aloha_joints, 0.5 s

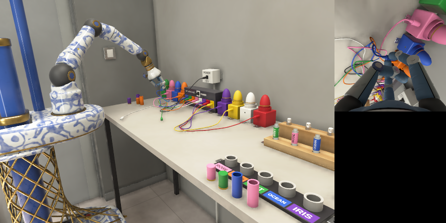R joints -41 44 -31 88 14 30 22, 658 152 101, 43 -9 -90, 88 -18 44, 16, tips 0 29 102, 9 -1 143, -11 -1 144. Torso joints 554. Base. Camera -72 -1207 360, 47 84 -26, 86 -50 -7
[-0.711, 0.767, -0.545, 1.544, 0.242, 0.522, 0.391, 0.12, 0.000, 0.029, 0.102, 0.009, -0.001, 0.143, -0.011, -0.001, 0.144, 0.554, 0.000, 0.000, 0.000]

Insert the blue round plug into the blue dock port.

[-0.560, 0.872, -0.395, 1.441, 0.263, 0.451, 0.214, 0.13, 0.000, 0.029, 0.102, -0.013, -0.004, 0.129, 0.009, -0.003, 0.133, 0.554, 0.000, 0.000, 0.000]
